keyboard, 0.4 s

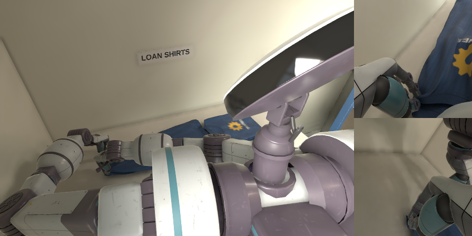R -377 917 716, 0 100 0, -76 -1 66, 0, tips 20 54 150, 26 66 153, 6 68 153. L -424 919 855, 0 100 -1, -20 -1 -98, 0, tips 26 -52 151, 36 -70 154, 6 -69 153. Base. Camera 959, 0 62 79, 100 1 0

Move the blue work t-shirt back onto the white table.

B -4 14 0.0
